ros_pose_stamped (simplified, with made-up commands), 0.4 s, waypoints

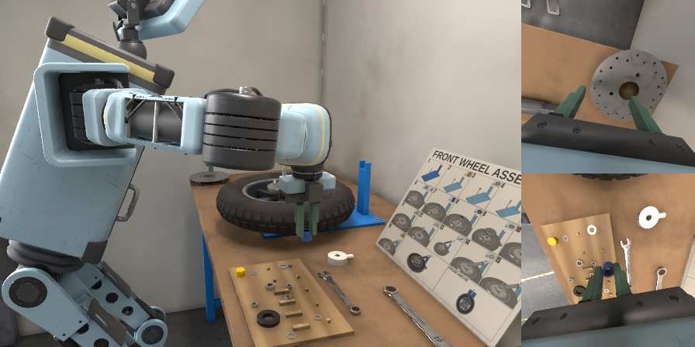R 449 -280 128, 0 0 -100, 100 4 0, 19. L 354 595 85, -1 6 -100, 1 100 6, 78. Base. Camera 158 -994 449, 25 94 -25, 97 -26 -2
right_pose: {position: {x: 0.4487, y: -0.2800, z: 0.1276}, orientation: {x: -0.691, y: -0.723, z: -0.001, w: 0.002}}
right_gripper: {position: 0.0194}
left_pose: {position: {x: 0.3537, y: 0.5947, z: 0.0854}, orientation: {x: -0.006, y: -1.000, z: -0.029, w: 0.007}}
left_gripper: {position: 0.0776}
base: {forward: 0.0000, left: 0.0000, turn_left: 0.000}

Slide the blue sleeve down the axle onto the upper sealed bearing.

right_pose: {position: {x: 0.4755, y: -0.1449, z: 0.1827}, orientation: {x: -0.651, y: -0.759, z: -0.002, w: 0.001}}
right_gripper: {position: 0.0000}
left_pose: {position: {x: 0.3537, y: 0.5944, z: 0.0857}, orientation: {x: -0.006, y: -1.000, z: -0.029, w: 0.007}}
base: {forward: 0.0001, left: 0.0001, turn_left: 0.000}
